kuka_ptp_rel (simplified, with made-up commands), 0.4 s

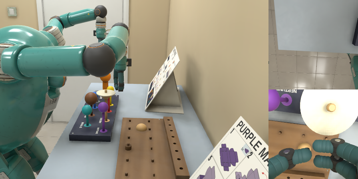R joints 110 47 -64 110 98 -98 -12, 422 -39 163, 0 0 -100, -18 98 0, 1, tips 0 -11 130, 12 7 131, -12 7 131. L joints 133 132 -93 126 -71 104 -67, 283 460 216, 0 0 -100, 0 -100 0, 126, tips 0 75 145, 12 -74 147, -12 -74 147. Torso joints 418. Base. Camera 482 -1042 508, 0 95 -32, 100 1 3

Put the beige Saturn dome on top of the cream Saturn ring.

R: PTP_REL {A1 -3.55, A2 -0.66, A3 -2.13, A4 -5.64, A5 -4.86, A6 2.13, A7 -7.57}
R: GRIP(47.8)
R: SET_thumb({thumb_x 0.0, thumb_y -20.6, thumb_z 2.0})
R: SET_index({index_x 0.0, index_y 22.3, index_z 1.1})
R: SET_middle({middle_x 0.0, middle_y 22.3, middle_z 1.1})
